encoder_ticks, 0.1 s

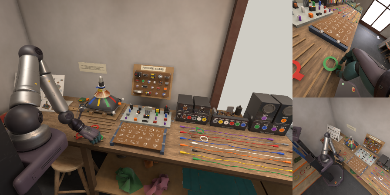R joints -31 58 -31 142 33 -23 74, 317 -124 22, 21 1 -98, 5 -100 0, 12, tips 15 27 124, 15 66 125, 6 43 74, -10 40 66, -22 39 59. Torso joints 683. Base. Camera -330 -552 708, 87 16 -46, 20 -98 3
1693,2713,1690,3666,2425,1789,2891,12,15,27,124,15,66,125,6,43,74,-10,40,66,-22,39,59,683,0,0,2048

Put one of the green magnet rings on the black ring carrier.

1701,2728,1701,3658,2426,1780,2897,6,15,31,124,15,61,125,6,44,74,-10,40,66,-21,39,59,683,0,0,2048
